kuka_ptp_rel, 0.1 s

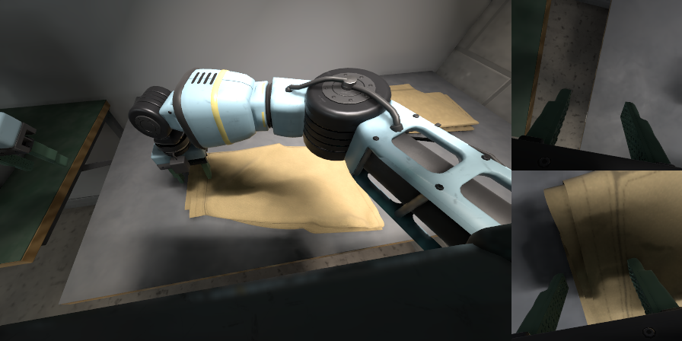R joints 121 -11 -100 63 94 -84 74, 506 112 829, 0 -6 -100, 0 -100 6, 66. L joints 148 72 -109 115 90 -82 42, 492 379 958, 26 1 -97, 0 -100 -1, 55. Torso joints 356. Base. Head -9 54. Camera 203 -11 1247, 58 -9 -81, -15 -99 0

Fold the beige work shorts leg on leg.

R: PTP_REL {A1 -0.09, A2 0.00, A3 -0.04, A4 -0.06, A5 -0.07, A6 0.06, A7 -0.04}
